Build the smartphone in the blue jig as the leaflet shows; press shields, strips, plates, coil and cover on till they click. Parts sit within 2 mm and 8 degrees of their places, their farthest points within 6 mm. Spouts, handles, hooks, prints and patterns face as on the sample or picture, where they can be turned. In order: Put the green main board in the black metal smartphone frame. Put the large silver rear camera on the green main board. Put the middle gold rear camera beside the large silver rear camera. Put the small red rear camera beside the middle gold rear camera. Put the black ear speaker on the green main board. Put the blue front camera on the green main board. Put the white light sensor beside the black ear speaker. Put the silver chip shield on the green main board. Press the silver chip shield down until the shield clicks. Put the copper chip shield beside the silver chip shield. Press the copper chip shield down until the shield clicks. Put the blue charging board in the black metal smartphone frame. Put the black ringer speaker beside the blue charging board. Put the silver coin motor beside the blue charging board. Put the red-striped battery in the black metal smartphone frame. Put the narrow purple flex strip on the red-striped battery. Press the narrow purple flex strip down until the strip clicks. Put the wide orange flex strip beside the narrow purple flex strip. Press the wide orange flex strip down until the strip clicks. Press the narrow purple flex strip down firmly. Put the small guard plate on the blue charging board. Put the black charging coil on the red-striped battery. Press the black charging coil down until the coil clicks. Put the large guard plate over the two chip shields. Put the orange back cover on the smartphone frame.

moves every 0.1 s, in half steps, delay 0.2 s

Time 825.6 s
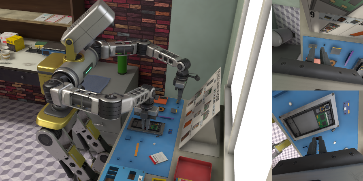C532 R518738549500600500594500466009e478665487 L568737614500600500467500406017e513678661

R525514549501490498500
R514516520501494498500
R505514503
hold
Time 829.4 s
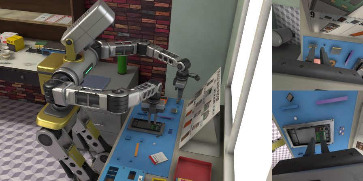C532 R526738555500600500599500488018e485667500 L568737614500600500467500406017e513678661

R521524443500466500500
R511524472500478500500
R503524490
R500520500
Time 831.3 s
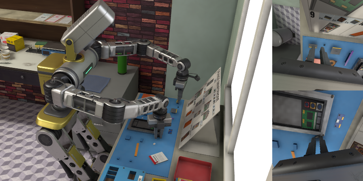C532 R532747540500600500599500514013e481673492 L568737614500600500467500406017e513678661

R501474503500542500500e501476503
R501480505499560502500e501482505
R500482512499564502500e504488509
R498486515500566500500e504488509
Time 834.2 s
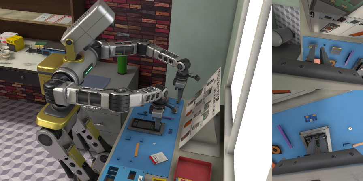C532 R532744555500600500475500403014e486669503 L568737614500600500467500406017e513678661

hold
hold
R499500502
R498500503
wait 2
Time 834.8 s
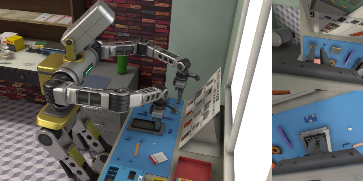C532 R532744555500600500475500403014e486669503 L568737614500600500467500406017e513678661

hold
R500500500500500500503
hold
R500496500
R500488500
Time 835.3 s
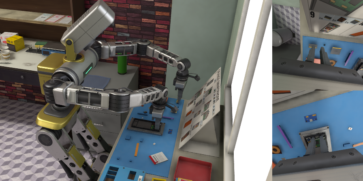C532 R532744555500600500475500403017e486669503 L568737614500600500467500406017e513678661

R500482500
R500484500
R500488500
hold
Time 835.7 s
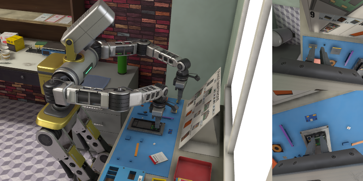C532 R532741555500600500475500403017e486667503 L568737614500600500467500406017e513678661

hold
hold
R495488469500480500500 L499502478500498500500
R486476436500462500500 L495508460500496500500
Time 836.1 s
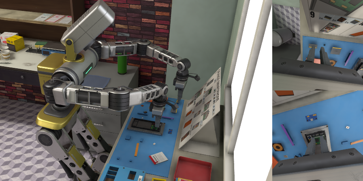C532 R532740555500600500475500403017e486667503 L568737614500600500467500406017e513678661

R481476408500454500500 L493528459502496501500
R478484398500452500500e456484420 L496546475502496501500
R476492392500452500500e451486421 L499542490
R477494390500452500500e448494426 L501524498
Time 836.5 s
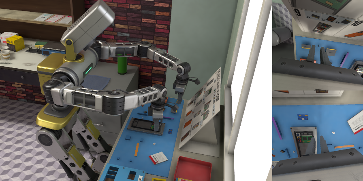C532 R529736541500600500501500400017e481664493 L567741607500600500469500405017e514679657

R476498389500452500500 L500512500
R477500390500454500500 L500510500
R477502390499454502500 L500508500
R477504395499452502500 L500506500
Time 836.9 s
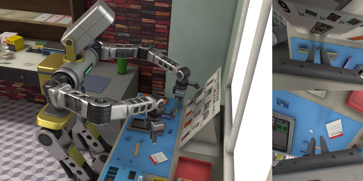C532 R523735515501600501539500408017e466663473 L567746606500600500470500405017e515682655

R481510413500452500500
R487512435498456499500
R492508466498472499500
hold
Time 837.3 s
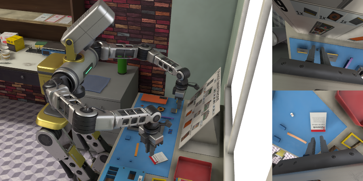C532 R519736497500600501565500424017e458665466 L567747606500600500470500405017e514683655

R500500500
hold
L500500500500500500490
hold
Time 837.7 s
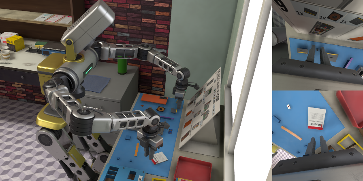C532 R519737494501600500571500430017e455666464 L567747606500600500470500405017e514683655

hold
hold
L500498500
L500486500
L498474496498504499500
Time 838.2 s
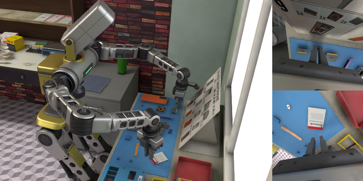C532 R519737494501600500571500429017e455666464 L567747606500600500470500405007e514683655

L484470479500528500500
L468474456500554500500
L452478431500566500500e505486482
L442482416500568500500e510486471
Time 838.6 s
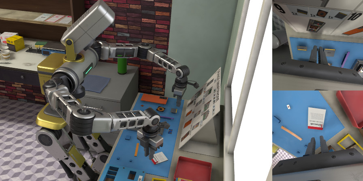C532 R519737495501600500571500429017e455666464 L563741602500600500452500413007e515681655

L439486410500568500500e511490460
L438492411500568500500
L436494410500568500500
L436500410500568500500
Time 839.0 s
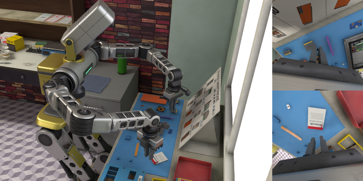C532 R519737494500600500571500429017e455666464 L552738586500600500419500442007e516679650

L437502409499568502500
L440504412499568502500
L451508428500568500500e501498443
L464514450500562500500
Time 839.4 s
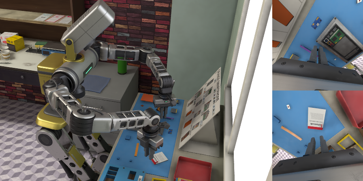C532 R519737495501600500571500429017e455666464 L539738567500600500401500489007e518679638

L481516473500538500500
L492516491500514500500
L500508500
L502504501
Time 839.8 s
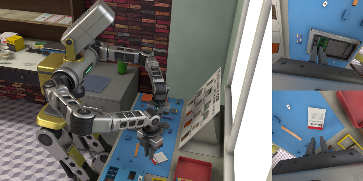C532 R519737494501600500571500429017e455666464 L532741558500600500403500525007e517680628

hold
L500500500
hold
L500500500
L501502498
L501506498
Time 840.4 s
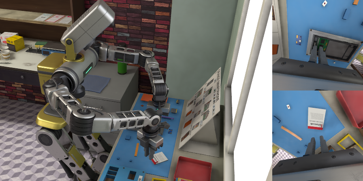C532 R519737495501600500571500429017e455666464 L532742558500600500403500525007e517681628

L501508498
L500506500
hold
hold
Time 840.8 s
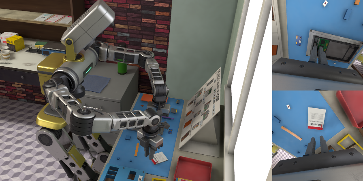C532 R519737495501600500571500429017e455666464 L532743557500600500403500525007e517681628

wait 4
L498500499
hold
L499500497
hold
hold
hold
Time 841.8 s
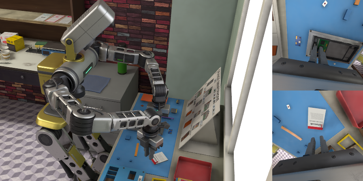C532 R519737494501600500571500429017e455666464 L532743557500600500403500524007e517681628

L500500500500500500503
hold
L500496500
L500488500
L489486503
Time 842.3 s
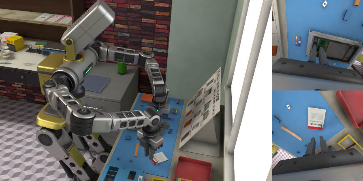C532 R519737495501600500571500429017e455666464 L532743557500600500403500524010e517681628

L470492508
L465504510
L481514505
L500518500
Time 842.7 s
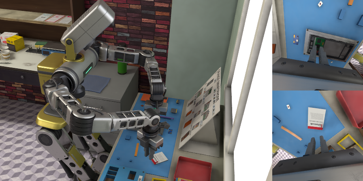C532 R519737495501600500571500429017e455666464 L528741558500600500403500524010e518681629

L514510496
L519502495
L517498494
L511496497
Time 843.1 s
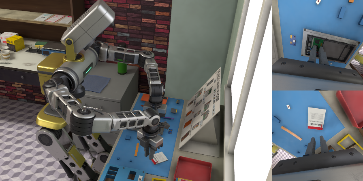C532 R519737495501600500571500429017e455666464 L528744558500600500403500524010e517682629

L500492500
L497484501
L497478501
L499480502
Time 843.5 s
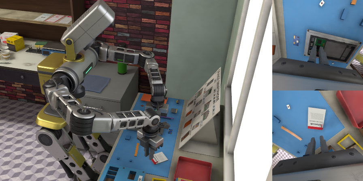C532 R519737495501600500571500429017e455666464 L530742558500600500403500525010e517682628

hold
hold
hold
L507504500500500500490
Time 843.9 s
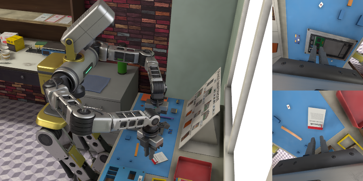C532 R519737495501600500571500429017e455666464 L530739558500600500403500524010e518680629

L513508498
L514508499
L514508499
L509510500
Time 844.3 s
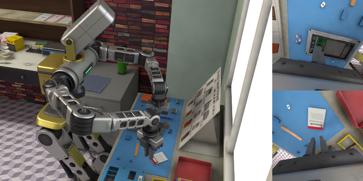C532 R519737494501600500571500429017e455666464 L532740558500600500403500524000e517681628

L504510500
L502508501
L500506500
L503504499
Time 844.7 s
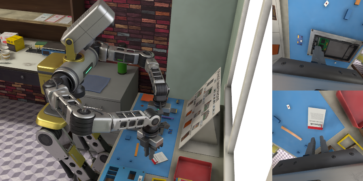C532 R519737495501600500571500429017e455666464 L533742558500600500403500524000e517682628

L505502499
hold
hold
L500494500e501492503
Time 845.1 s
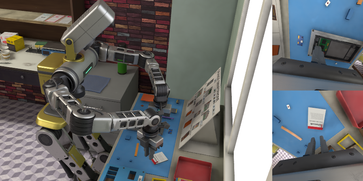C532 R519737495501600500571500429017e455666464 L534743558500600500403500525000e517682628

L500486500e502486501
L498482492
L496484484
L496490486
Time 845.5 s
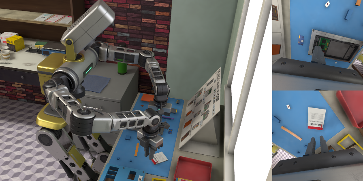C532 R519737495500600500571500429017e455666464 L534741557500600500403500524000e517681628

L499496495
hold
hold
R508492530 L499488534500502500526
R516486565 L496478571500504500500
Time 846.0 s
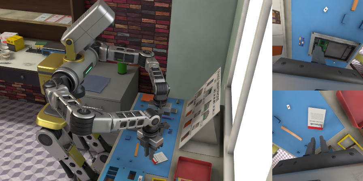C532 R519737495501600500571500429017e455666464 L533739555500600500403500524000e517679625

R524488592e552488541 L494480603
R525500602e562490554 L492488615499504502500
R526516604 L491492621e480490620
R524528599 L492494622502504501500e470486617
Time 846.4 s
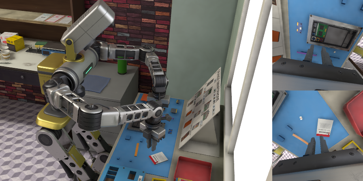C532 R523735509500600500571500429017e462664469 L532736571501600500404501526026e518678639

R518540573 L492498622502504501500
R512546544 L491500621502504501500
R503536518 L490502623
R501522505 L492504620500504500500
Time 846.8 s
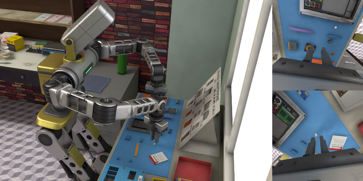C532 R527742527500600500571500429017e474666481 L531735597500600500404500529026e512676664

R500512500500498500500 L495510598500504500500
R500506500 L496512571502504501500
R501506498 L497508537
R500506500
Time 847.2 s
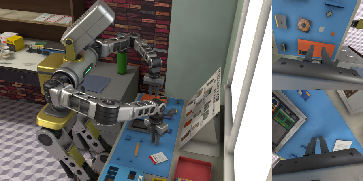C532 R528746528500600500571500430017e476669483 L529736620501600499405501532026e499676684

L500500500
L500500500
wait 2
R501500498500500500491
hold
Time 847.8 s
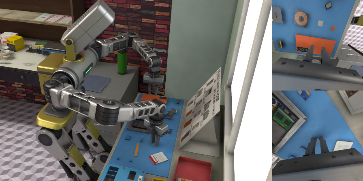C532 R528747528500600500571500430017e476669483 L529737623500600500405500532026e496676687

hold
hold
R500496500
R500488500
R501474514500490500500
